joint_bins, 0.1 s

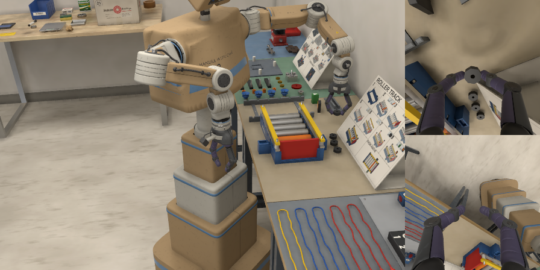R joints 118 48 -123 119 -70 10 -12, 342 -327 186, 0 0 -100, -98 18 0, 27, tips 0 -22 146, 0 21 147. L joints 97 52 -124 86 -61 5 -34, 395 433 74, 1 0 -100, 93 36 1, 26, tips 0 22 145, 0 -21 146. Torso joints 574. Base. Camera 1089 -1250 995, -58 64 -50, 76 64 -5

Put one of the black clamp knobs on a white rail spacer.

128 128 128 128 128 128 128 55 128 128 128 128 128 128 140 139 131 146 116 127 133 23 128 128 128 128 128 128 128 128 128 128
